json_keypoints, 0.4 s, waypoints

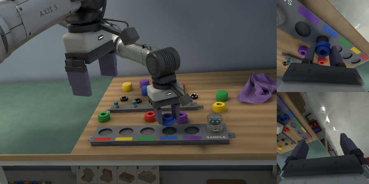R 446 49 293, 0 0 -100, 0 -100 0, 94. L 494 309 68, 0 1 -100, -76 -65 0, 43. Base. Camera 772 -411 500, -41 82 -41, 91 40 -11
{"right": {"points": [446.4, 49.6, 412.6, 446.5, 106.4, 292.5, 446.4, -7.6, 292.6]}, "left": {"points": [494.6, 308.2, 188.3, 470.2, 288.3, 68.3, 517.8, 329.3, 68.3]}, "base": [0.0, 0.0, 0.000]}

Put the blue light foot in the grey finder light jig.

{"right": {"points": [446.2, 49.7, 412.5, 446.1, 106.6, 292.4, 446.1, -7.4, 292.5]}, "left": {"points": [499.5, 307.6, 179.2, 476.8, 288.8, 59.2, 522.0, 326.8, 59.3]}}
